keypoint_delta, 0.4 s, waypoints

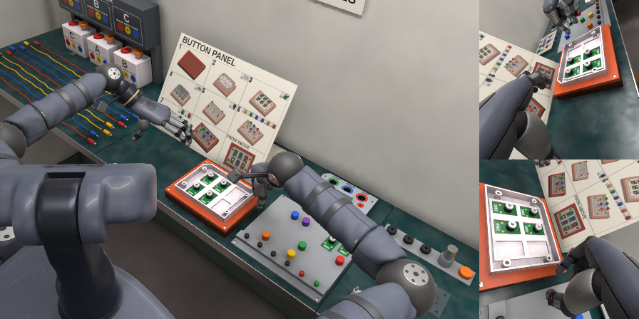R 96 795 759, -1 100 1, -20 -1 98, 14, tips 15 27 124, 15 67 125, 6 44 73, -10 41 65, -21 40 59. L -165 792 946, 17 98 -5, -96 18 24, 96, tips 16 33 110, 21 -126 110, 4 -127 112, -12 -128 108, -30 -122 87. Camera 1724, 4 66 75, 100 -6 0

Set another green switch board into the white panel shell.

R649503444503501499502501499t500499501i500499500m500500502r500499500l500499501 L500501500t500500500i500500500m500500500l500500500
